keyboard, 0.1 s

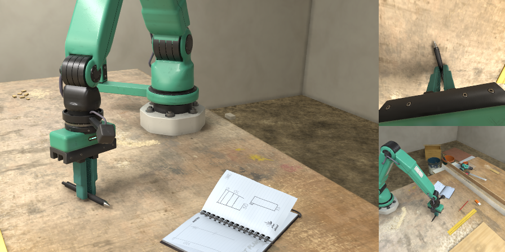R -186 390 691, -3 100 -7, -62 -7 -78, 9. Camera 405, 0 35 93, 100 -1 0

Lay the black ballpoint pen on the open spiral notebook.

> d8 r15 s7 k4 q1 j1 x9
